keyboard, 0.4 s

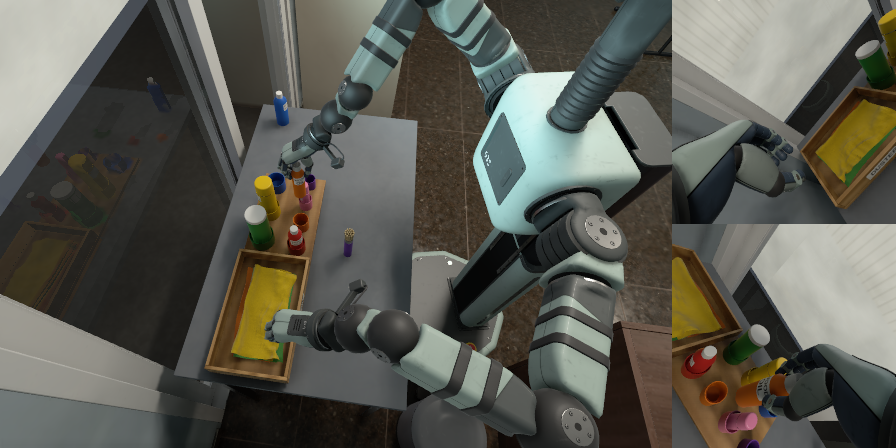R -86 751 574, 0 100 0, -100 0 -7, 26, tips 12 20 105, 17 58 105, 3 58 106, -10 53 102. L -76 714 179, -14 99 4, 97 14 -19, 24, tips 12 -21 104, 17 -58 105, 3 -58 105, -10 -58 102. Base. Camera 971, 1 87 50, 100 -1 0

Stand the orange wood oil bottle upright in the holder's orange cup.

R> a1 f41 s25 q1 x15
